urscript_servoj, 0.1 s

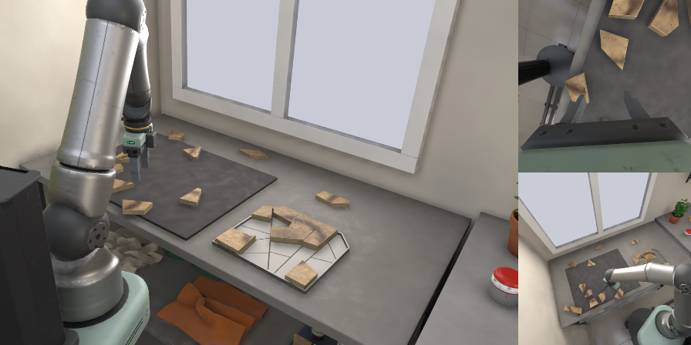R joints 13 21 29 117 -15 45 -74, 465 86 92, 0 0 -100, 99 14 0, 70. Torso joints 532. Base. Camera -553 -440 685, 87 17 -46, 22 -97 6
servoj([0.2308, 0.3680, 0.5074, 2.0503, -0.2539, 0.7861, -1.2852])
rq_move(92)
set_torso([0.532])
set_base([0.000, 0.000, 0.0000])

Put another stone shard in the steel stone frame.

servoj([0.1104, 0.4201, 0.5081, 1.9832, -0.2792, 0.8099, -1.1524])
set_base([0.000, 0.000, -0.0001])
